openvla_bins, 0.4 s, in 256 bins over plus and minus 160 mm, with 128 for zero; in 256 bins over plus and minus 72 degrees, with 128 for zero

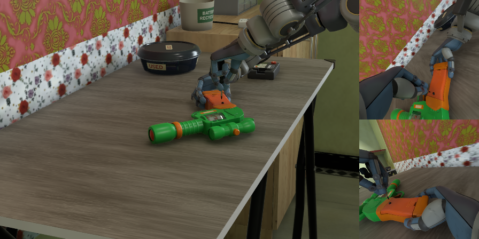R 81 -43 1418, 10 72 -69, -99 5 -9, 42, tips 12 10 105, 20 64 105, 5 65 106, -9 36 47. L 98 -77 1333, -10 89 44, 89 28 -37, 0, tips 12 -37 105, 21 -41 105, 5 -41 105, -8 -36 48. Camera 446, -2 -94 -33

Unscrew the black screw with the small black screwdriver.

128 128 128 128 128 128 85 128 128 128 128 128 128 128 128 128 128 128 128 127 128 126 129 176 145 0 127 130 129 128 127 129 129 127 128 128 128 128
